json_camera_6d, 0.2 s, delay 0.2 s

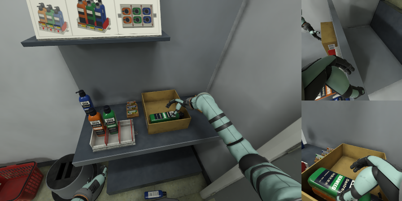R 112 59 675, -62 68 40, -19 -62 76, 67, tips 12 -1 105, 18 79 105, 4 79 106. L -254 345 544, -49 8 87, -76 45 -47, 45, tips 13 -10 104, 17 -68 106, 3 -68 105. Base. Head -11 38. Camera 1434, 1 -74 -67
{"right": {"position": [0.112, 0.059, 0.675], "rotation": [-0.763, -0.393, -0.513, -0.190, -0.622, 0.760], "gripper": 0.067, "thumb": [0.012, -0.001, 0.105], "index": [0.018, 0.079, 0.105], "middle": [0.004, 0.079, 0.106]}, "left": {"position": [-0.254, 0.345, 0.544], "rotation": [0.428, 0.890, 0.157, -0.758, 0.448, -0.473], "gripper": 0.045, "thumb": [0.013, -0.010, 0.104], "index": [0.017, -0.068, 0.106], "middle": [0.003, -0.068, 0.105]}, "base": [0.000, 0.000, 0.000], "head": [-0.196, 0.660]}

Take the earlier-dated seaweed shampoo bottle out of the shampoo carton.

{"right": {"position": [0.106, 0.070, 0.681], "rotation": [-0.757, -0.394, -0.520, -0.191, -0.629, 0.754], "gripper": 0.067, "thumb": [0.012, 0.000, 0.105], "index": [0.018, 0.079, 0.105], "middle": [0.004, 0.079, 0.106]}, "left": {"position": [-0.254, 0.345, 0.544], "rotation": [0.428, 0.890, 0.157, -0.758, 0.448, -0.473], "gripper": 0.045, "thumb": [0.013, -0.010, 0.104], "index": [0.017, -0.068, 0.106], "middle": [0.003, -0.068, 0.105]}, "base": [0.000, 0.000, 0.000], "head": [-0.195, 0.660]}
